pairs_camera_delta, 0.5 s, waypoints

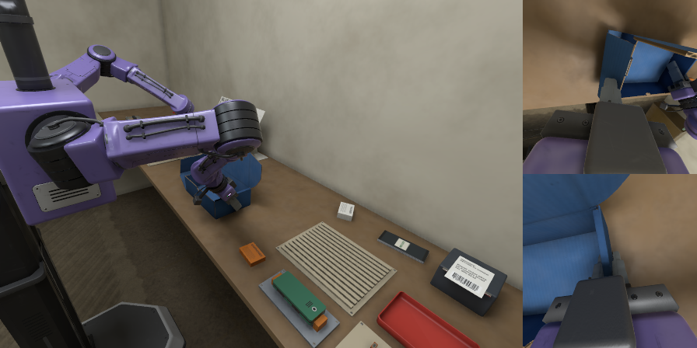R -96 115 931, 37 61 70, 63 39 -67, 13. L -288 -79 1073, 18 96 19, 62 4 -78, 0. Base. Camera 563, 5 -89 -46

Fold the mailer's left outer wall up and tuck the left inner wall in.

R: position x=+2 y=+4 z=+3 rotation rx=+1.0 ry=+0.8 rz=-0.9 grip=-10 | L: position x=+44 y=+24 z=-44 rotation rx=+7.8 ry=-2.8 rz=+6.1 grip=+23 | base forward=+0 left=+0 turn_left=+0.0
